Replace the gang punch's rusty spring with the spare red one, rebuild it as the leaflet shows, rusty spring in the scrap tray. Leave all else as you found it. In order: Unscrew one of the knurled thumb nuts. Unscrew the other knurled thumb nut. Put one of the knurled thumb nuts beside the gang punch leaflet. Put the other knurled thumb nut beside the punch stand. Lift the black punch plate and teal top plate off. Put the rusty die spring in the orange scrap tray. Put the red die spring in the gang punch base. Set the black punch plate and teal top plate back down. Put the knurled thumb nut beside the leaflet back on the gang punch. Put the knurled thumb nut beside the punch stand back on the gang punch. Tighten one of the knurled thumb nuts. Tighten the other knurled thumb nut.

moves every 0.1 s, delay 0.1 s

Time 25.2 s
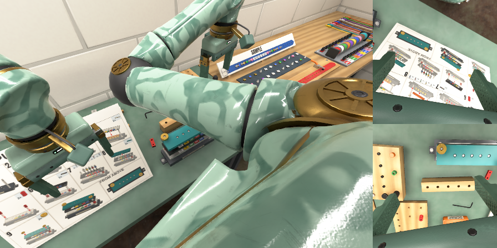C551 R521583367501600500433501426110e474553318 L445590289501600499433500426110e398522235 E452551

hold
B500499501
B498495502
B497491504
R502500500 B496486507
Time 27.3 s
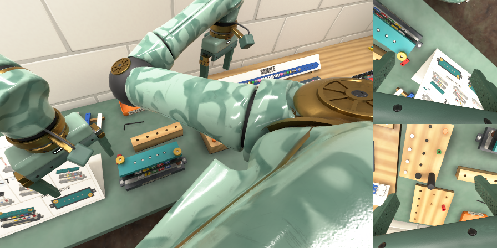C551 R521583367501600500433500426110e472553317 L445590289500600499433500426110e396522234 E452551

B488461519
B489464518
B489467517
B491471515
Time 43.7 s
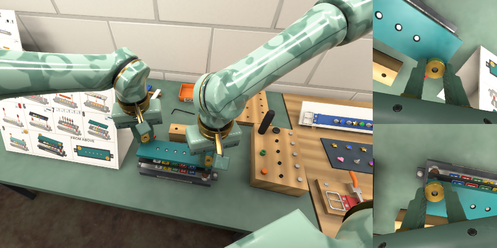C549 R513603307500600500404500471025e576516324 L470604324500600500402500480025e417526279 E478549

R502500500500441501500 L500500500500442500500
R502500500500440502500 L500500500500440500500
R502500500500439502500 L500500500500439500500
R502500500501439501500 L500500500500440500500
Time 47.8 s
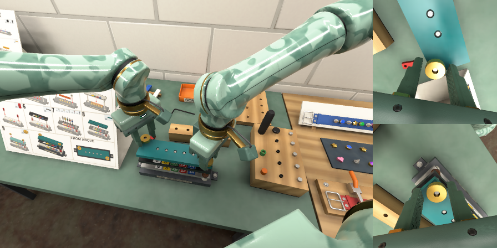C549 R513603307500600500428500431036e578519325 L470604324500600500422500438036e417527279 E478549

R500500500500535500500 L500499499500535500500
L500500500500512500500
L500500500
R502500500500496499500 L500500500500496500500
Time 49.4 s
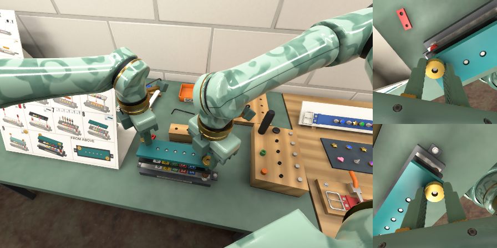C549 R513603306500600500579500439025e581530326 L470604324500600500574500433025e415532279 E478549

R501500500501438501500 L500499499500440500500
R501500500500444501511 L500499499500446500511
R500500500500465501500 L500499499500467500500
R500500500501494501500 L501500499500495500500
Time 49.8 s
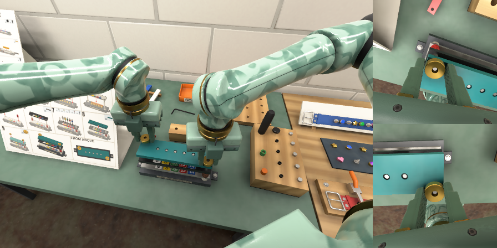C549 R513603306501600500599499512036e581534326 L469603324500600500600500503036e414534279 E478549

R500500500501523500500 L501500500500523500500
R500500500500545500500 L500500500500545500500
R500499500500556500500 L500499500500556500500
R501499499499559499500 L500499499500559500500
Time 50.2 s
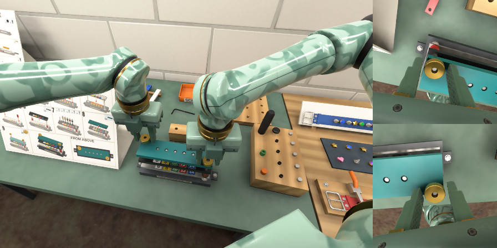C549 R513603307500600500597500476036e581532326 L469604324500600499594500467036e415532279 E478549

R500499499499560499500 L500499499500560500500
R500500500500559499500 L500500500500559500500
R500500501500559499500 L500500500500560500500
R501499500500559499500 L501500499500559500500
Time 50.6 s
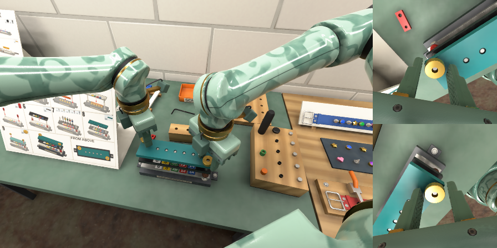C549 R513603307500600500551500414036e580528326 L469603324500600500543500410036e416530279 E478549

R501499499500560499500 L500499499500560500500
R500500499499559499500 L500499500500560500500
R500500500499560500500 L500499500500560500500
R500499500500560500500 L500500500500560500500
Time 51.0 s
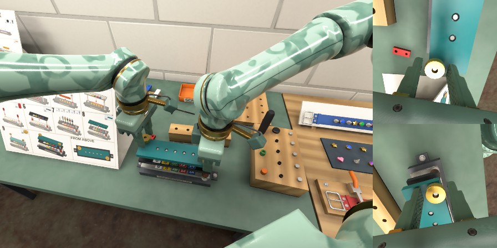C549 R513603307500600500466500406036e579523325 L469603324500600500457500410036e416527279 E478549

R500499500500559499500 L500499499500560500500
R500499500499556499464 L500499499500556500464
R500500500499535500500 L500500500500534501500
L500500500500512501500
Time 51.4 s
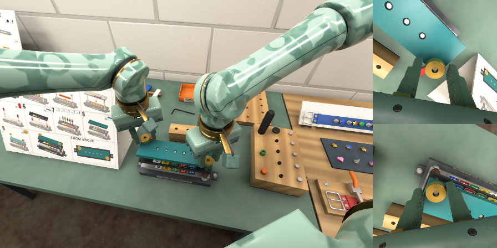C549 R513603307500600500404500473027e577517324 L470603324501600500402501482027e418525279 E478549

hold
R501500501501496499500 L500500500500496500500
R501499501501475500500 L500500500500475500500
R501499501501452500500 L500499500500453500500
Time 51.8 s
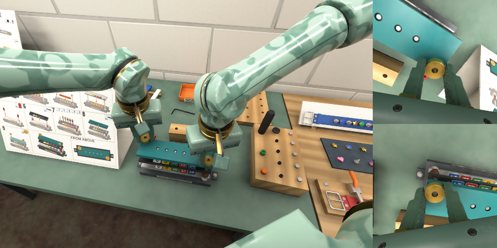C549 R513603307500600500403500475027e577517324 L470603324500600500401500484026e417525279 E478549

R501499500501441501500 L500499500500442500500e497506500
R501499500501440501500 L500499500500441500500
R501499500501439501500 L500499500500441500500
R501499500500439501500 L500499500500441500500
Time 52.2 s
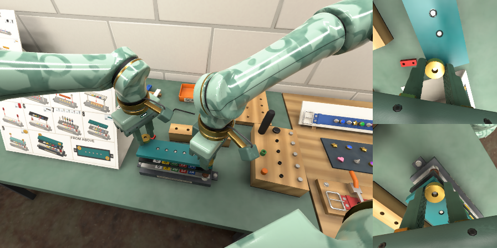C549 R513603307500600500458500409027e579523325 L470603324500600500451500413026e417527279 E478549

R501499500500438501500 L500499500500439499500
R501499500501439501500 L500499500501440499500
R501499500501439501500 L500499499500440500500
R501499500501439501500 L500499499500440500500
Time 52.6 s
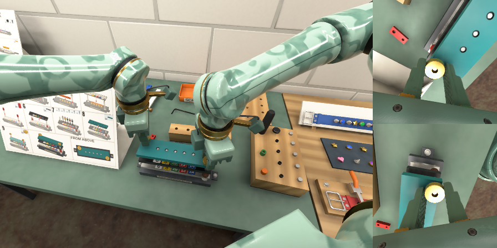C549 R513603307500600500535500406027e580527326 L470603324500600500527500404026e416529279 E478549

R501499500501438501500 L500499499500440500500
R501499500501439501500 L500499499500441500500
R500499500501439501500e503508500 L500499499500440500500e497510500
R500499500501443501500 L500499499500444500500
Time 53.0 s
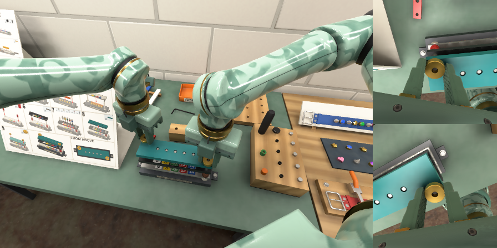C549 R513603306501600500598499480027e581532326 L470603324500600500596500472026e415533279 E478549

R500499500500464501500 L500499499500465500500
R500499500500486501500 L500499499500487500500
hold
hold
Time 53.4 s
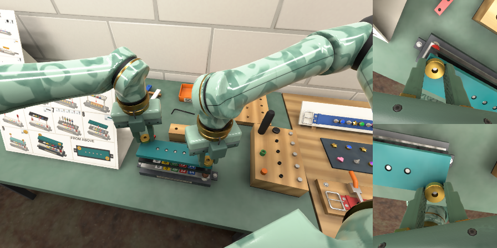C549 R513603307501600500597499523027e581534326 L469603324500600500599500514026e414535279 E478549

R500499499500502501510 L500499499500502500510
R500499499500508501509 L500499499500508500500
R500499500500526501500 L500499499500526500500
R500499500500545500500 L500500500500545500500
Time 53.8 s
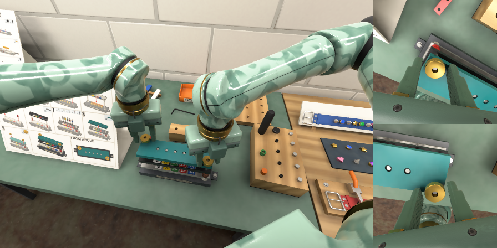C549 R513603307500600500598500519036e581534326 L469603324500600500600500509036e414534279 E478549

R500499499500555499500 L500500500500555500500
R501500499500558499500 L500499500500559500500
R501500500499560499500 L500499499500560500500
R500499500499559499500 L501499499500559500500
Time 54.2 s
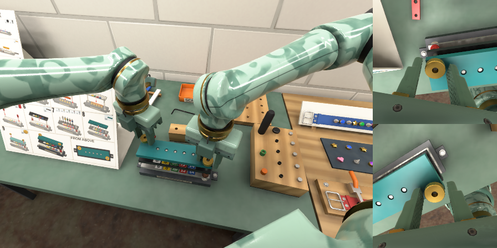C549 R513603307500600501584500445036e581530326 L469603324500600500578500437036e415531279 E478549

R500499500500560499500 L501500499500560500500
R500500500500560499500 L500500500500560500500
R500500500499559499500 L500499500500559500500
R500499500499559499500 L500499500500559500500
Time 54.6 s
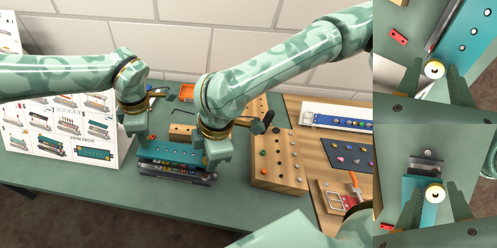C549 R513603307500600500509500400036e580525325 L469603324500600500499500400036e416528279 E478549

R500499500500559499500 L500500499500559500500
R500499499500560499500 L500500499500560500500
R501499499500560500500 L500499500500560500500
R501499500500556500464 L500499500500556501463
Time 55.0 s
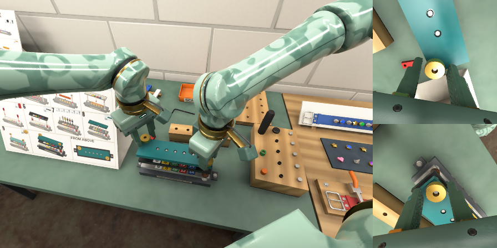C549 R513603307500600500429500430036e578519325 L469603324500600500422500437036e417526279 E478549

R500500500499534500500 L500500500500534501500
R501500501500512499500 L500500499500513500500
hold
R501500501500495500500 L500500499500495500500
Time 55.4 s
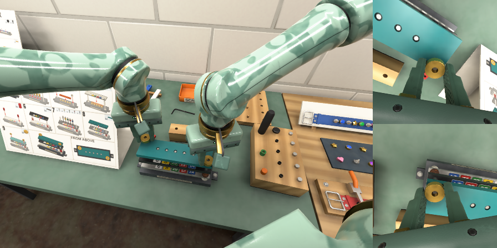C549 R513603307499600500403500477027e576516324 L469603324500600500401500487027e417525279 E478549

R501500500500475500500 L500499499500474500500
R501500500501452500500 L500499499500452500500
R501500500501441501500 L500499499500442500500
R501500500501439501500 L500499499500440500500e498508501
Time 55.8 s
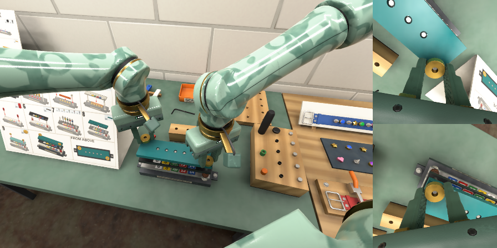C549 R513602307500600500417500445027e577518324 L470603324500600500412500452027e417525279 E478549

R501500500501439501500 L500499499500440500500
R501500500501439501500 L501499499500439499500
R501500500500439501500 L501499499500440499500
R501500500500439501500 L501499499500441500500
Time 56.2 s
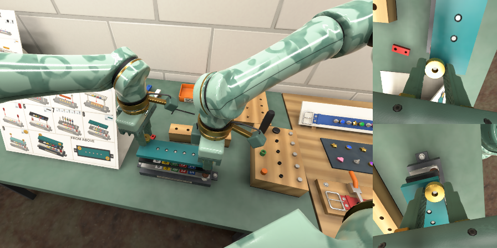C549 R513603307500600500492500400027e579523325 L469603324500600500483500401027e416528279 E478549

R501500500501439501500 L501499500500441500500
R501500500501439501500 L501499500501440500500
R501500500501439501500 L500499500501440500500
R500500500501440501500 L500499500501440500500
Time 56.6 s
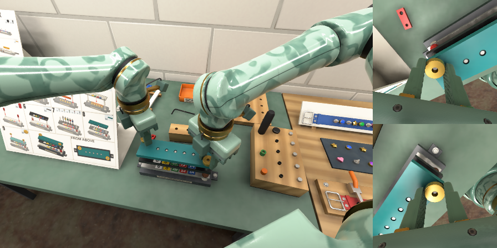C549 R513603307500600500573500432027e581529326 L470603324500600500566500425027e416531279 E478549

R500500500501440501500 L500499500501440500500
R500500500500445501510 L500499500501445500510
R500500500500467501500 L500499500501467500509
R500500500500495501500 L500500499500495500500
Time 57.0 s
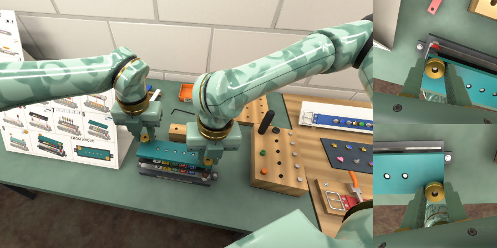C549 R513602307501600500599499513037e581534326 L469603324500600500600500503037e414533279 E478549

R500499499500523501500 L500500499500524500500
R500499499500545500500 L500500499500545500500
R500499500500556499500 L501499499500556500500
R500500500500559499500 L501499500500559500500
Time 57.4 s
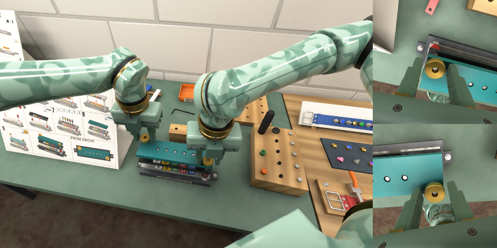C549 R513602307499600500599501487037e582533326 L469603324500600500597500477036e414532279 E478549

R500500500500560499500 L500500500500560501500
R501499500499560499500 L500500500500560500500
R501499500499560499500 L500499499500560500500
R500499500500560499500 L500499499500560500500
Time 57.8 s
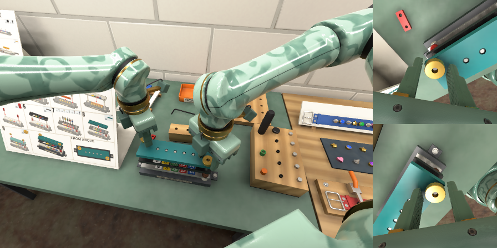C549 R513603307500600500552500415037e581528326 L470603324500600500543500410036e416529279 E478549

R500500499500559499500 L500500499500559500500
R500500499499559499500 L500500500500559500500
R500499500499559500500 L500499500500559500500
R501499500500559499500 L500499500500559501500
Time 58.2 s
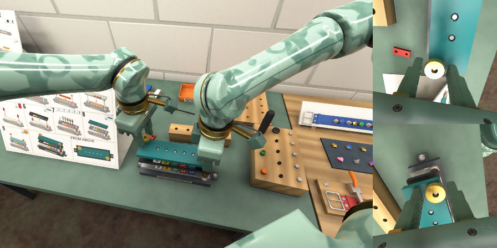C549 R513603307500600500455500411037e579521325 L470603324500600500446500416036e417526279 E478549

R501499499500559499500 L500499499500559501500
R500499500499555499463 L500499500500556500464
R500500500499534500500 L500500500499534500500
R501500501 L500500500500512500500
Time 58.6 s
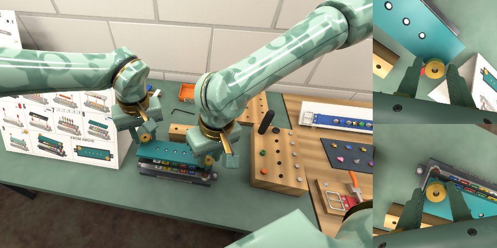C549 R513602307500600500406500466026e577517324 L469603324500600500403500476026e417525279 E478549

hold
R501500501501495500500 L500500500500496500500e498504500
R501500501501475500500 L500500500500475500500
R501500501501452501500 L500500500500452500500
